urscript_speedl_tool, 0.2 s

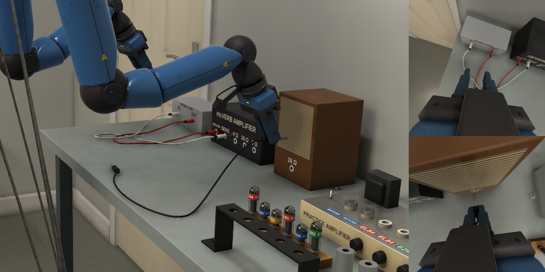R 173 410 1533, 39 89 22, 48 0 -87, 12. L -158 345 1975, 44 84 33, 60 0 -80, 32. Base. Camera 1392, 1 26 96, 100 -4 0

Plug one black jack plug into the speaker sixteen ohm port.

speedl(in_tool([0.000, 0.000, 0.000, 0.00, 0.00, 0.00]), a=5) # right
rq_move(255) # right
speedl(in_tool([0.000, 0.000, 0.000, 0.00, 0.00, 0.00]), a=5) # left
rq_move(167) # left
set_base([0.000, 0.000, 0.00])
